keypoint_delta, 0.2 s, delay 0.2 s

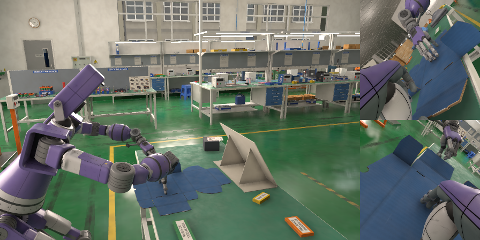R -102 676 1259, 0 100 3, -29 -3 96, 96, tips 16 -11 122, 21 106 124, 4 106 125, -13 107 122. L -183 648 1532, 42 89 -16, -47 37 80, 30, tips 16 -15 107, 16 -77 107, 6 -44 74, -10 -40 66. Base. Camera 691, 0 24 97, 100 2 0

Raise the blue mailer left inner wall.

R499514502499497492499503492t501503500i500500500m500501501r500500500 L502468473527483455514470467t502497499i500500500m500500500r500500499 B500500500
